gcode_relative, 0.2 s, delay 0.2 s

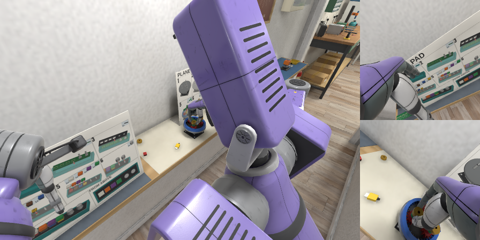R 445 -312 978, -1 0 -100, 100 8 -1, 10, tips 14 30 125, 15 64 126, 7 45 63, -10 43 56. L 391 308 1173, 0 0 -100, -100 0 0, 96, tips 15 12 123, 21 -106 124, 4 -106 125, -13 -107 122. Base. Camera 33 302 1544, 50 -62 -61, -76 -65 3

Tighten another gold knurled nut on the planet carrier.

T1 G91 G1 X-0.1 Y0.6 Z0.0 A-0.3 B0.0 C-23.0 S0.0
